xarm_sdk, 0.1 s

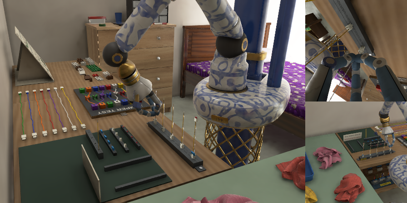R 336 -160 61, -48 25 -84, -8 -97 -24, 0, tips 0 -9 146, 4 2 145, -7 4 146. Camera 1073 298 430, -79 -50 -36, -54 84 1
arm.set_servo_cartesian([336.1, -160.2, 61.1, -164.0, 28.8, 3.0])
arm.set_gripper_position(0)
arm.move_thumb(0.0, -8.8, 145.9)
arm.move_index(4.2, 2.1, 144.7)
arm.move_middle(-6.6, 3.5, 146.3)

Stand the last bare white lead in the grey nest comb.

arm.set_servo_cartesian([336.2, -160.2, 55.8, -164.1, 28.8, 3.0])
arm.move_thumb(0.0, -5.7, 144.4)
arm.move_index(4.2, 1.4, 145.1)
arm.move_middle(-4.7, 0.7, 145.0)
